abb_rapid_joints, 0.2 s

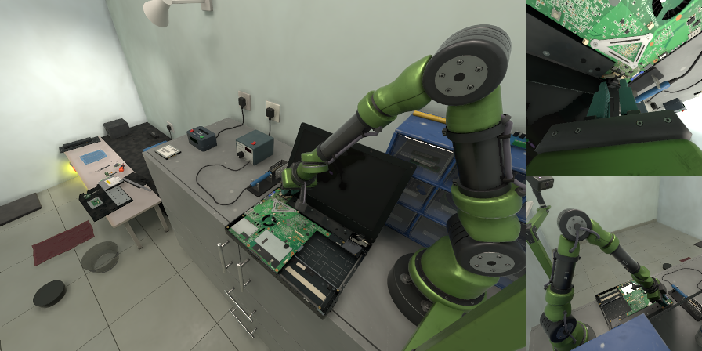R joints -32 25 -20 125 -60 10 99, 431 51 52, 49 -14 -86, 47 87 12, 21. Camera 48 448 557, 62 -47 -63, -61 -79 0
MoveAbsJ [-32.0,24.6,-20.1,125.3,-60.0,10.2,98.6], vmax, fine, tool0;
g_MoveTo 21.2;

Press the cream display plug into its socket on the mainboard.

MoveAbsJ [-33.8,26.1,-22.9,125.6,-61.1,7.3,101.1], vmax, fine, tool0;
